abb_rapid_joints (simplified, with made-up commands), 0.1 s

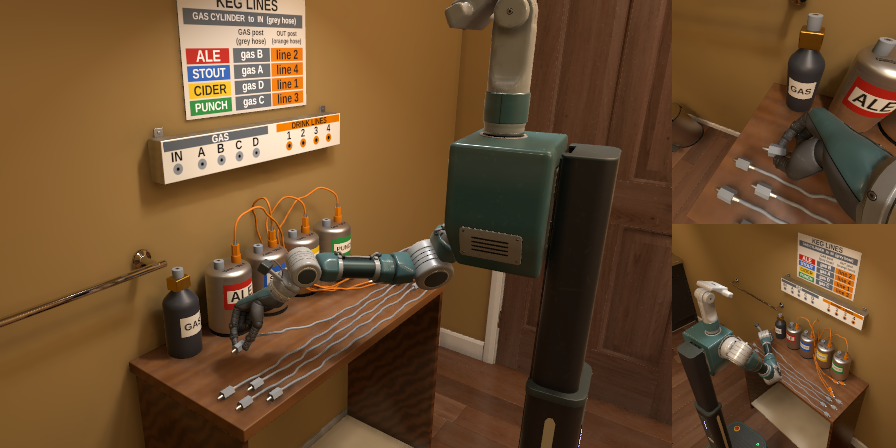R joints 29 9 -51 87 15 -58 71, 551 141 86, -3 54 -84, 99 -9 -10, 6, tips 14 32 124, 17 59 125, 7 45 62, -10 42 55, -22 41 51. Torso joints 785. Base. Camera -152 961 727, 46 -83 -32, -87 -49 1
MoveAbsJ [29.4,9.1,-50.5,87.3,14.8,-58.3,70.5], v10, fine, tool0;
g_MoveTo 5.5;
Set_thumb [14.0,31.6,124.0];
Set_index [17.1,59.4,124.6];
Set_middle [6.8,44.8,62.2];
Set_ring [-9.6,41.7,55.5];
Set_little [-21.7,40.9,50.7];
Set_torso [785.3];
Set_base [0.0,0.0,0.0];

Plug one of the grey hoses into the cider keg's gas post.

MoveAbsJ [34.4,10.1,-51.2,92.8,16.3,-66.9,66.3], v300, fine, tool0;
g_MoveTo 0.0;
Set_thumb [20.0,63.6,110.0];
Set_index [21.1,32.4,111.6];
Set_middle [6.8,45.0,61.9];
Set_ring [-10.6,43.4,55.8];
Set_little [-21.7,41.9,50.7];
Set_base [0.0,-0.1,0.0];
